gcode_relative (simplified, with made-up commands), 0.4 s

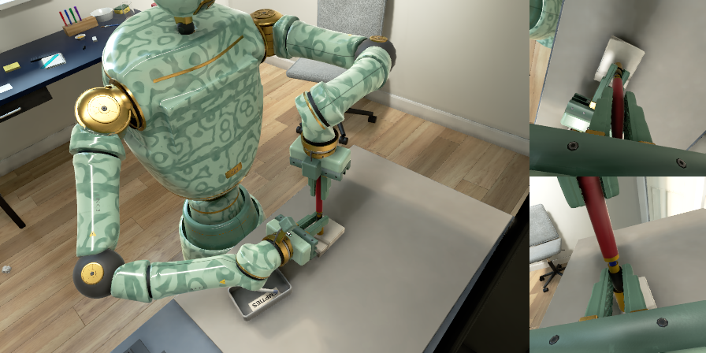R 460 3 75, 3 98 -17, 100 -3 0, 13. L 461 2 167, -1 -1 -100, 98 21 -1, 14. Base. Camera 813 -428 741, -57 46 -68, 70 70 -11

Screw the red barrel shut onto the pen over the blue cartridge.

T1 G91 G1 X0.0 Y0.0 Z0.0 A0.0 B0.0 C0.0 S8.0
T2 G91 G1 X-1.1 Y0.3 Z-7.1 A0.0 B0.0 C0.0 S9.3
